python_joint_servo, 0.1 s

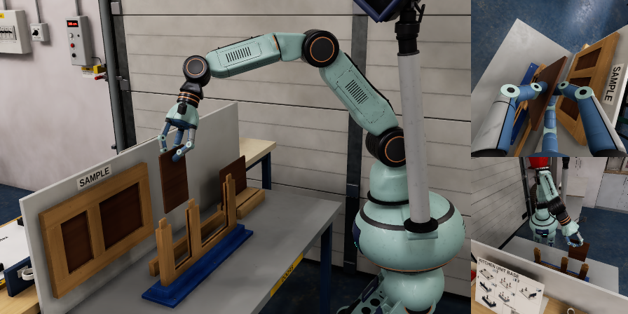R joints -18 24 73 30 57 24, 569 300 385, 19 54 -82, 95 -32 1, 0, tips 0 -11 143, 5 4 141, -5 4 142. Torso joints 273. Base. Camera 135 1544 839, 19 -92 -33, -98 -19 -4
arm.servo_j([-0.314, 0.414, 1.268, 0.523, 1.000, 0.416])
arm.gripper.move(0.000)
arm.move_thumb(0.000, -0.011, 0.143)
arm.move_index(0.005, 0.004, 0.141)
arm.move_middle(-0.005, 0.004, 0.142)
torso.move(0.273)
base.move(0.000, 0.000, 0.000)

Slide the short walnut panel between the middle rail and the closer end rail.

arm.servo_j([-0.317, 0.406, 1.294, 0.515, 0.973, 0.413])
arm.gripper.move(0.031)
arm.move_thumb(0.000, 0.015, 0.124)
arm.move_index(-0.024, -0.014, 0.112)
arm.move_middle(0.024, -0.014, 0.112)
